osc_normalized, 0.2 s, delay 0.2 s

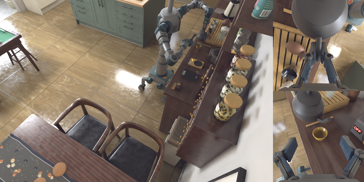R 337 80 1044, 27 87 -41, 95 -30 -2, 96. L 326 315 1063, 7 -18 -98, -93 -36 0, 8. Base. Camera 713 -1602 2268, -35 48 -81, 81 58 -1

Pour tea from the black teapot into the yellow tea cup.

[0.000, 0.000, 0.000, 0.000, 0.000, 0.000, -0.99, -0.073, 0.068, -0.061, 0.016, 0.007, 0.018, 0.99, 0.000, 0.000, 0.000]
